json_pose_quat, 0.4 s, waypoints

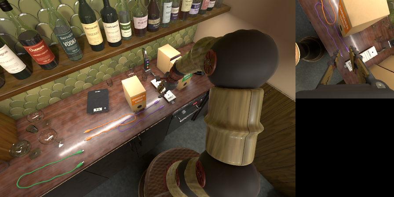R 529 -65 205, 22 25 -94, 97 -15 19, 33. Base. Camera 45 169 921, 54 -17 -83, -29 -96 0
{"arm": {"position": [0.529, -0.065, 0.205], "rotation": [0.018, -0.740, -0.651, -0.168], "gripper": 0.033}, "base": [0.000, 0.000, 0.000]}

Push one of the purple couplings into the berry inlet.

{"arm": {"position": [0.515, -0.078, 0.147], "rotation": [-0.054, -0.634, -0.772, 0.000]}}
